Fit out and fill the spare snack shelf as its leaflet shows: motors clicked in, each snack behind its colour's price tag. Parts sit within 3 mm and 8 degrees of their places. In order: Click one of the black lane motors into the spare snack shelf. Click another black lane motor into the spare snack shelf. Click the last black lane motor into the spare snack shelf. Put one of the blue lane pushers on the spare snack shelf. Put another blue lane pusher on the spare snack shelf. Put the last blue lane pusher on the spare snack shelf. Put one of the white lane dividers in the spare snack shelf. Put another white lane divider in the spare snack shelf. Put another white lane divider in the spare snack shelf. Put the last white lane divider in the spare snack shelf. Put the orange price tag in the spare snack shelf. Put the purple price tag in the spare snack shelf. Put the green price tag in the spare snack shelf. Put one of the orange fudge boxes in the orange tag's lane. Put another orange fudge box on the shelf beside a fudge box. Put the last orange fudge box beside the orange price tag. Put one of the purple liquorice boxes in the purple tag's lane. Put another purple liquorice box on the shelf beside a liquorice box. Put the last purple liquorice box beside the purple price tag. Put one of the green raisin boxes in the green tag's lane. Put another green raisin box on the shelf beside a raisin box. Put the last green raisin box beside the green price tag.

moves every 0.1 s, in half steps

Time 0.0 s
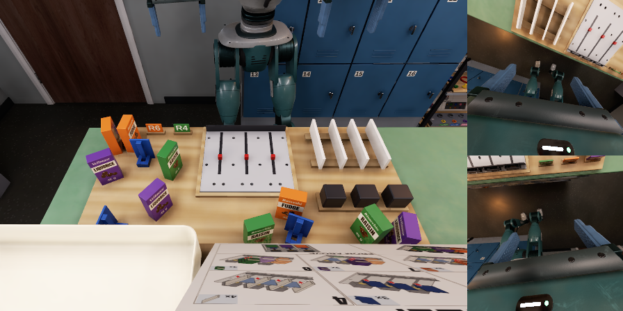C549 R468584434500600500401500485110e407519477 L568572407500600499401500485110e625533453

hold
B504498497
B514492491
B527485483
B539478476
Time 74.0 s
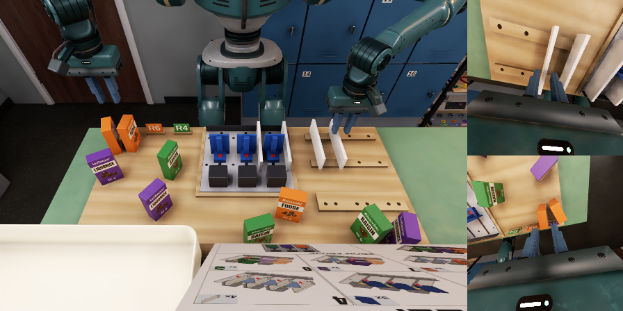C549 R428602384501600500400501500026e382546443 L574628381500600499400500501021e631558427

L500556500
L500550500
L500530500
hold
hold
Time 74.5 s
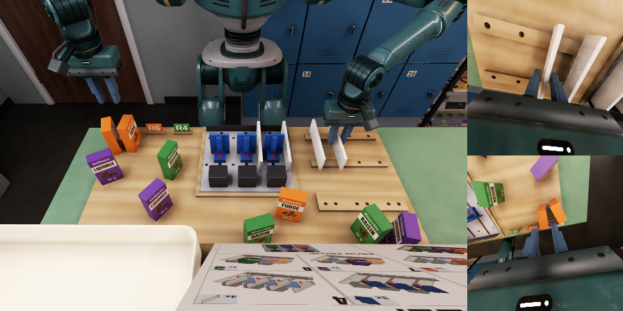C549 R428602384501600500400501500026e382546443 L574637381500600499400500501021e630562426

L500500500500500500479
L500500500
hold
hold
L500496500
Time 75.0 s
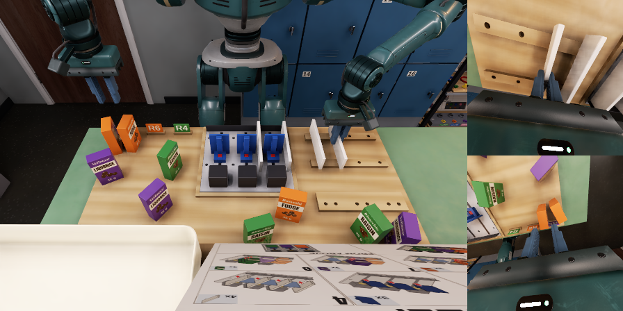C549 R428602384501600500400501500026e382546443 L574637381500600499400500501007e630562426

L500478500
L500452500
L497420499
L493398500
L476390499e491454489
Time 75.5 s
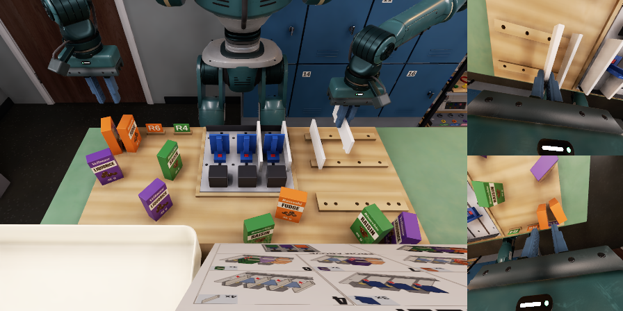C549 R428602384501600500400501500026e382546443 L572618381500600499400500501007e632557427

L454396498
L427418496
L402440495
L391460496
L385470497e421474434
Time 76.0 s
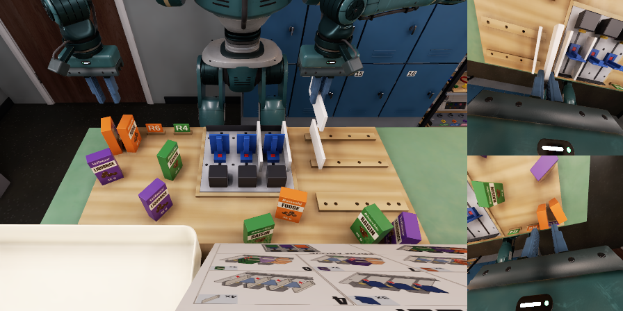C549 R428602384501600500400501500026e382546443 L549600380501600500400501501007e619548414

L382480496e411476438
L379488496e404484442
L380496497e400490450
L380500497
L380500497
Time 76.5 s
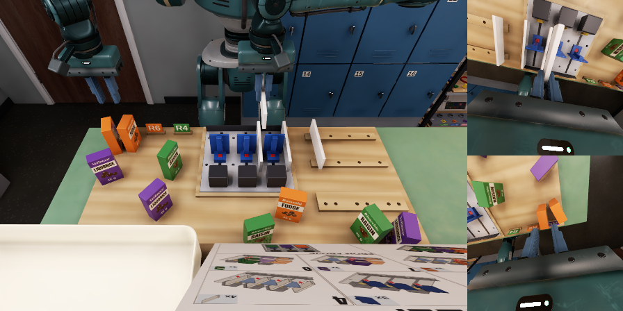C549 R428602384501600500400501500026e382546443 L520598379501600500400501501007e592543399

L387508498
L421546498
L461586498
L490608499
L500612500
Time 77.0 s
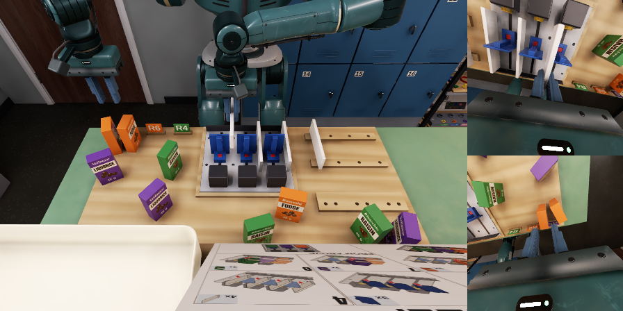C549 R428602384501600500400501500026e382546443 L502616379501600500400501501007e575551394

L503594501
L503566501
L502536499
hold
hold
L500500500
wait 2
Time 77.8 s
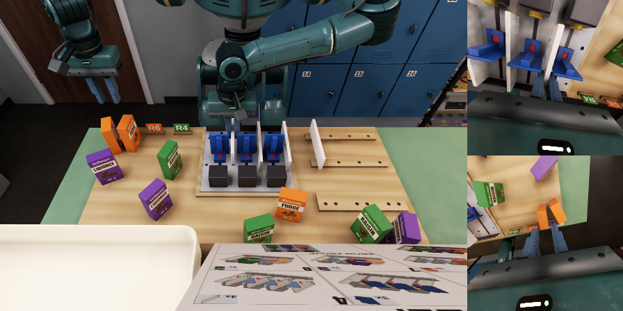C549 R428602384501600500400501500026e382546443 L502628379500600499400500501007e574560394

L501516502
L503530501
L502530499
L499518498
L500514500
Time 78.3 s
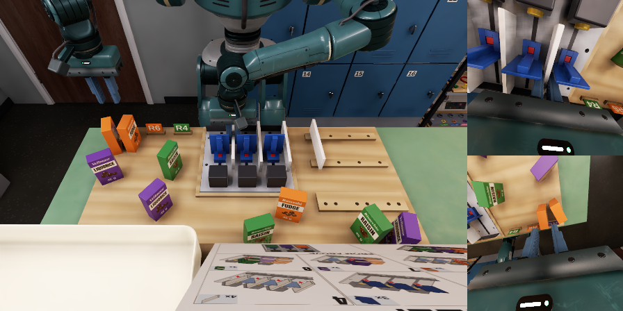C549 R428602384501600500400501500026e382546443 L502634379500600499400500501007e574563394

L500514500
L500512500e500498500
L500508500
hold
hold
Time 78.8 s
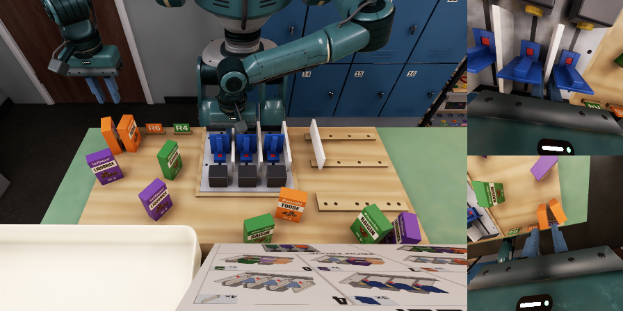C549 R428602384501600500400501500026e382547443 L502636379500600499400500501007e573563394

hold
L500502500500500500514
L500500500
hold
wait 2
L500498500
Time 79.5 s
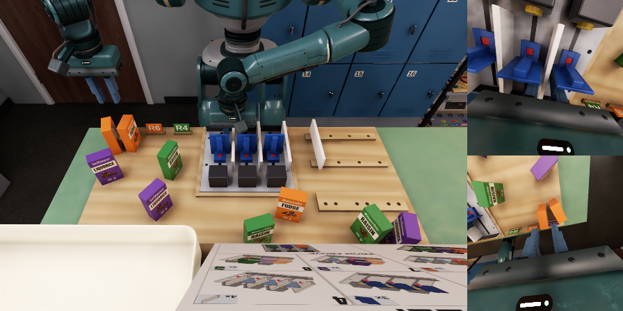C549 R428602384501600500400501500026e382547443 L502636379500600499400500501021e573563394

L500486500
L503464501
L504432500
L509404499
L533406500
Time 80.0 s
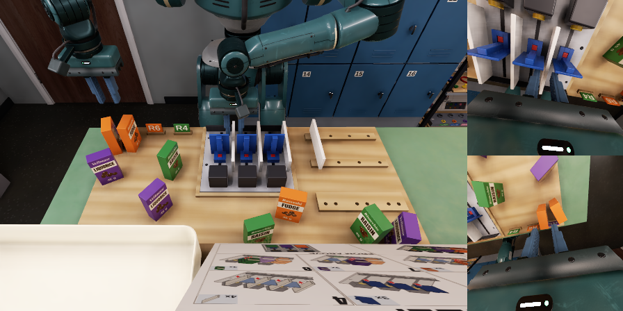C549 R428602384501600500400501500026e382547443 L503622379500600499400500501021e576556394

L573442504
L606476504
L621494504
L624504505
L626512505
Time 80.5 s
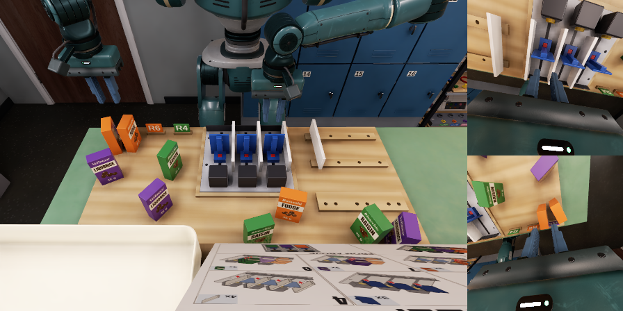C549 R428602384501600500400501500026e382547443 L530615380500600499400500501021e602552402

L624520505e599506560
L619528505e588504565
L599534504
L568540502
L536532501
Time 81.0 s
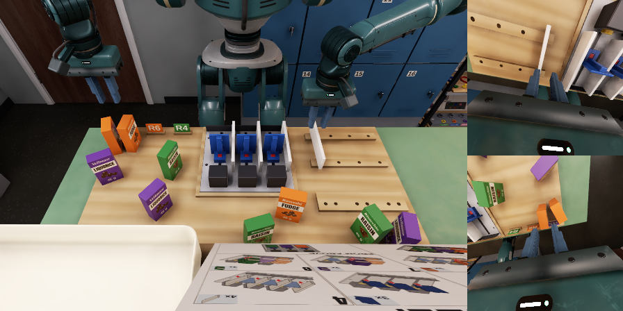C549 R428602384501600500400501500026e382547443 L558622381500600499400500501021e623555417

L514520500
hold
hold
hold
hold
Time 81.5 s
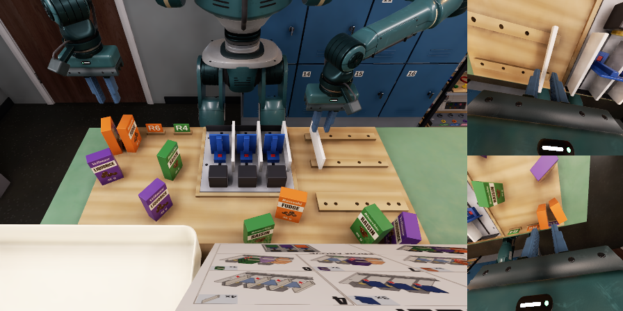C549 R428602384501600500400501500026e382547443 L560625381500600499400500501021e624556418

L500524500
L498548501
L498556501
L500548500
L501530502
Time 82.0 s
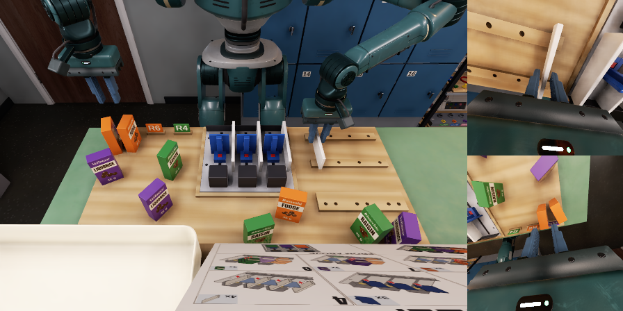C549 R428602384501600500400501500026e382547443 L560636381501600500400501501021e623560416

L500510500
hold
L500500500
L500500500500500500479
hold
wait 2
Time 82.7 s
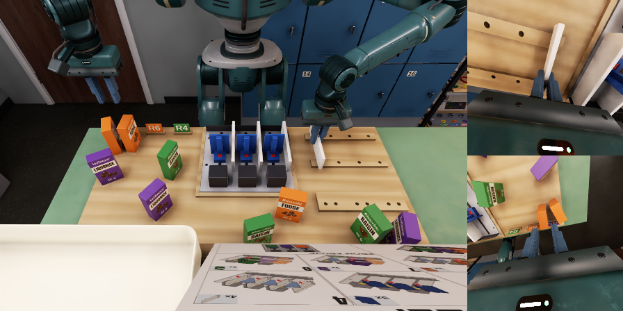C549 R428602384501600500400501500026e382547443 L560637381500600499400500501008e623561416

hold
hold
L500496500
L500476500
L500450500
L494420499
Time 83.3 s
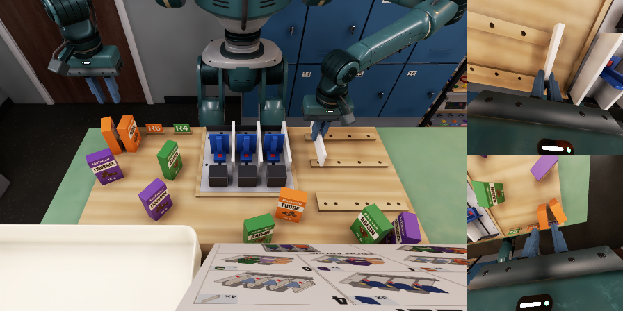C549 R428602384501600500400501500026e382547443 L560632381500600499400500501007e623559417

L486396500
L466390498e482446486
L441396497
L420412496
L404428497
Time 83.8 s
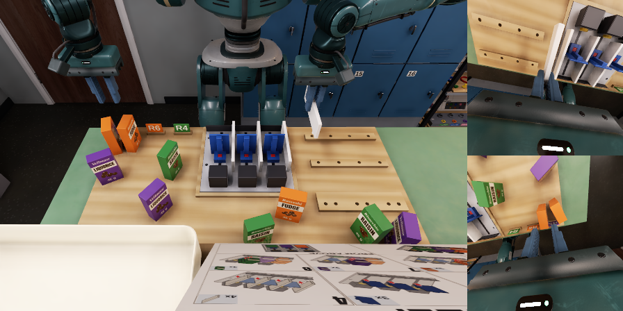C549 R428602384501600500400501500026e382546443 L548605381500600499400500501007e616546412

L392452497
L382474496
L377490497e395484453
L375498496e390490461
L375500496e386494470
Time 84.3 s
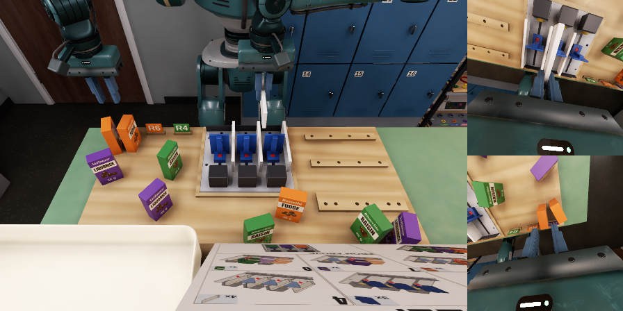C549 R428602384501600500400501500026e382546443 L516597380501600500400501501007e589541398

L377502497e385500478
L377500497e384502488
L385508497e389508497
L418544497e422524500
L456584497
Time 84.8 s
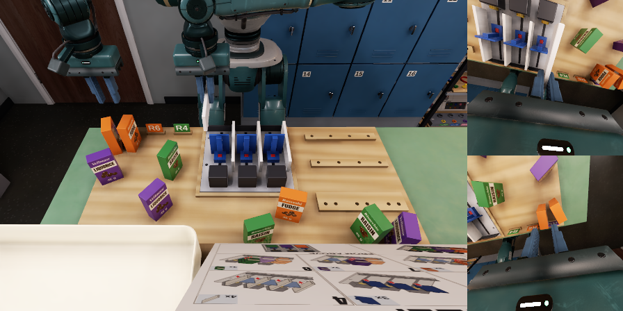C549 R428602384501600500400501500026e382546443 L486601379501600500400501501007e559543395

L486610497
L499612498
L502594499
L500570500
L500536500
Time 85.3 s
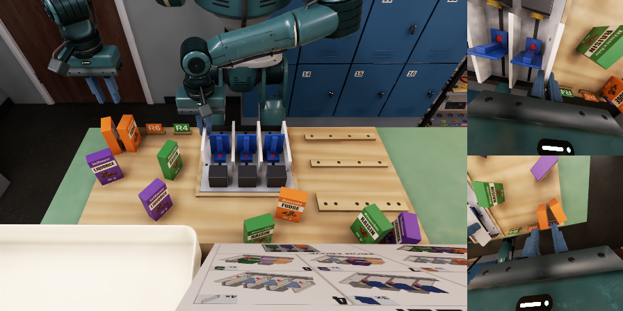C549 R428602384501600500400501500026e382546443 L484627379500600500400500501007e556557394

L503514501
hold
hold
hold
L500516500
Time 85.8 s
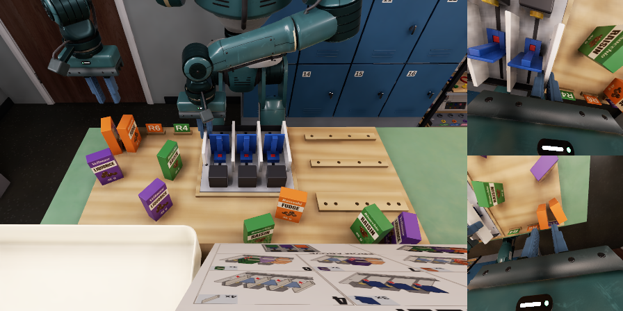C549 R428602384501600500400501500026e382546443 L484628379500600499400500501007e556558394

L500530500498500501500
L500530500
L500518500
L500514500
L500514500
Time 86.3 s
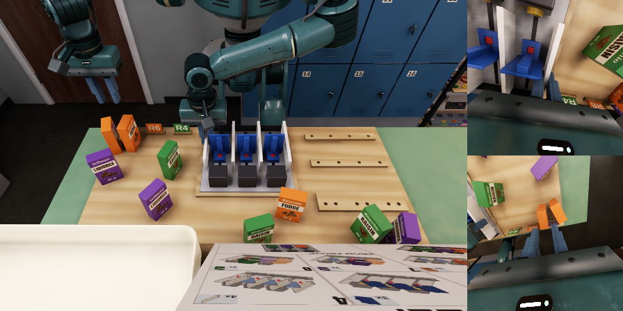C549 R428602384501600500400501500026e382546443 L484635379500600499400500501007e555561394

L500512500
L500508500
hold
hold
R500500500500498500531 L500502500500500500514
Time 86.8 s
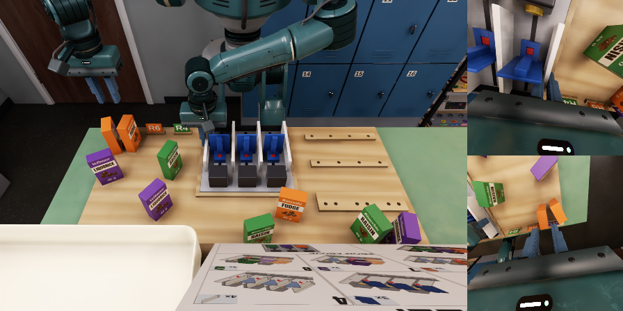C549 R428602384501600500400501500026e382546443 L484636379500600499400500501007e555562395

hold
R500500500500500500500 L500500500
hold
hold
hold
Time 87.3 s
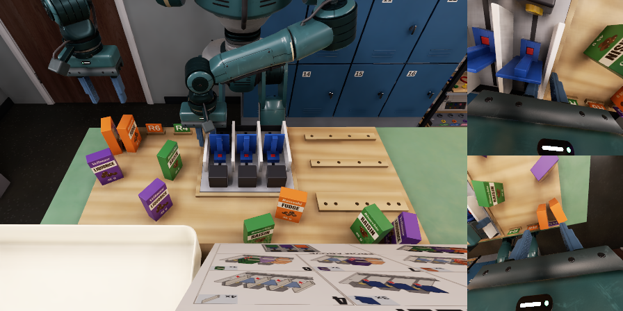C549 R428602384501600500400501500057e382546443 L484636379500600499400500501021e555562395

hold
L500498500
L500486500
L500466500
R507506507 L502436499
R519518519 L507408500
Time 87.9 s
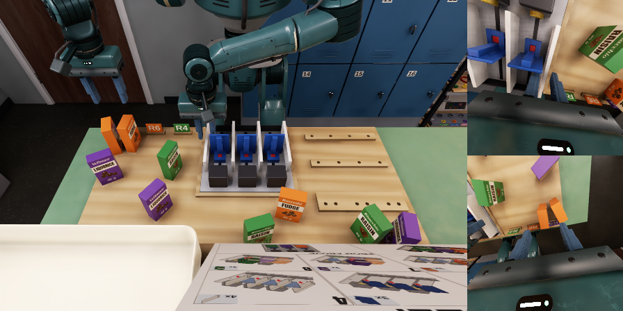C549 R429603385501600500400501500057e382547443 L485626379500600499400500501021e556558394

R537536536 L533406500
R551552551500502500500 L572432502
R559568555 L602458504
R554582551 L616474505
R537580536e508514479 L619484505
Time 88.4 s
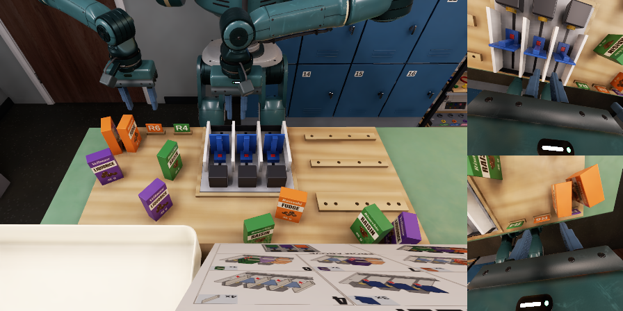C549 R442620398500600500400500501057e382550441 L507612380499600498400499501021e578548395

R519570519e505510482 L622488506
R507548507 L624488505
R501524502 L624488505e608490548
R500506500 L621486504e603492555
L621486504502500499500e599500563
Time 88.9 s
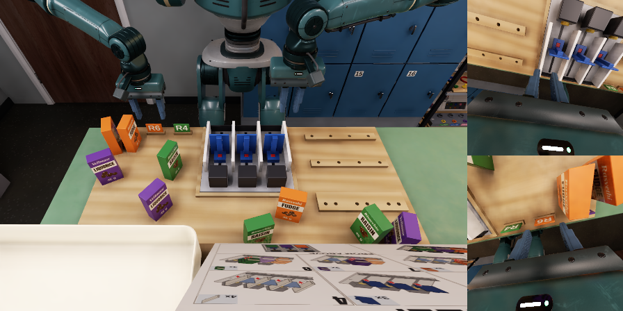C549 R443629399501600500400501501057e383552438 L540608381499600498400499501021e608545406

L622488506e591500570
L622488506
L619486505
L619486505502498499500
L618486504
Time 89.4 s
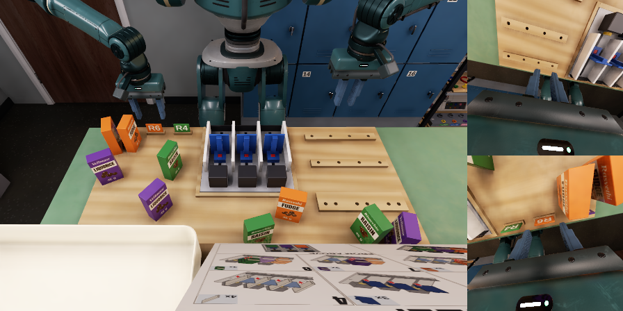C549 R443629399501600500400501501057e383552438 L573604383499600499400499500021e631548427

L614488504
L596490503501500497500
L572492502
L543496501
L519498500
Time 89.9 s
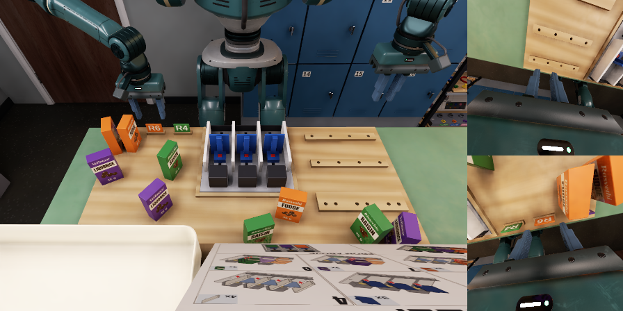C549 R443629399501600500400501501057e383552438 L593602384500600500400500500021e639551442

hold
hold
hold
hold
R500518500
R500534500
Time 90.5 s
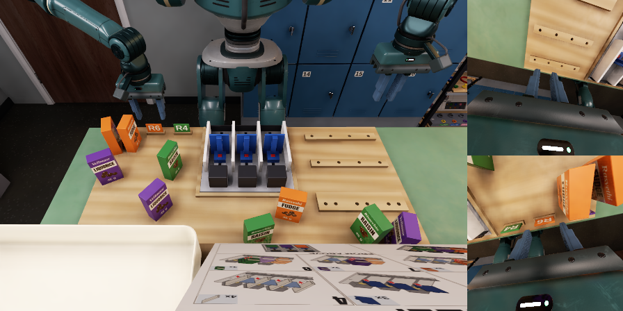C549 R443630399501600500400501501057e383553438 L593602384500600500400500500021e639551442

R501540502
R503536501
R502522499
hold
hold
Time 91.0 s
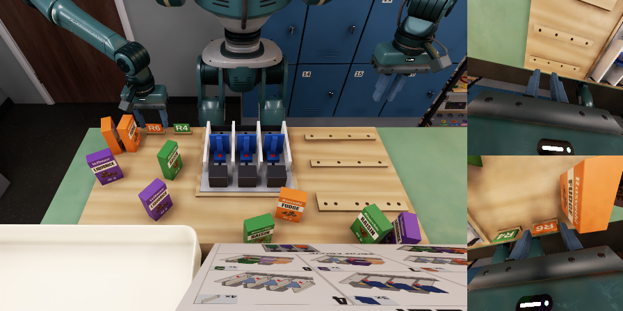C549 R444637399501600500400501501057e384555435 L593602384500600500400500500021e639551442

hold
R500500500500502500483
hold
R500500500500500500500
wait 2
R500500500500500500492
